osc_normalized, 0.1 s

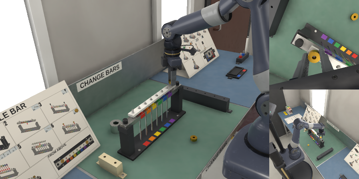R 482 -26 188, 1 -1 -100, -75 66 -1, 27. Base. Camera -71 863 712, 58 -67 -47, -77 -63 -6

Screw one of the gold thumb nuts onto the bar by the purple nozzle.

[0.000, 0.000, 0.000, 0.009, 0.001, -0.302, 0.99, 0.000, 0.000, 0.000]
